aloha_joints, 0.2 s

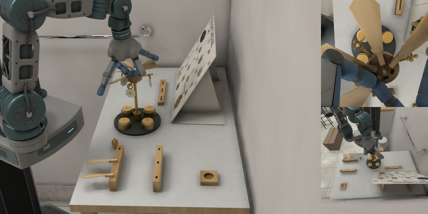R joints 34 -105 6 101 -3 66 86, 311 270 187, 2 12 -99, 98 -21 -1, 0, tips 0 -10 126, 127 0 135, 0 10 126, -126 0 136. Torso joints 579. Base. Camera 1058 -693 803, -47 72 -52, 85 53 -3
[0.592, -1.837, 0.106, 1.766, -0.048, 1.147, 1.499, 0.00, 0.000, -0.010, 0.126, 0.127, 0.000, 0.135, 0.000, 0.010, 0.126, -0.126, 0.000, 0.136, 0.579, 0.000, 0.000, 0.000]

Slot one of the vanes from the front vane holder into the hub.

[0.622, -1.898, 0.124, 1.750, 0.009, 1.145, 1.642, 0.00, 0.000, -0.001, 0.118, 0.127, 0.000, 0.134, 0.000, -0.004, 0.111, -0.126, 0.000, 0.136, 0.579, 0.000, 0.000, 0.000]
